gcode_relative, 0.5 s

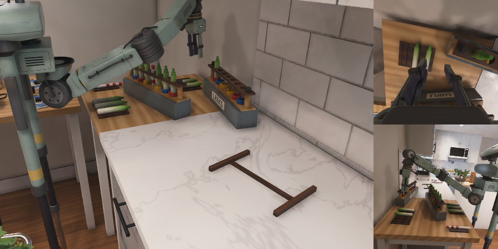R 817 107 181, 10 3 -99, 21 -98 0, 40. Base. Camera 248 -1189 512, 34 83 -44, 93 -37 1

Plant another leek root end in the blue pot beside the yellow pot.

G91 G1 X-19.9 Y31.6 Z-26.7 A-3.7 B16.7 C-5.1 S40.2
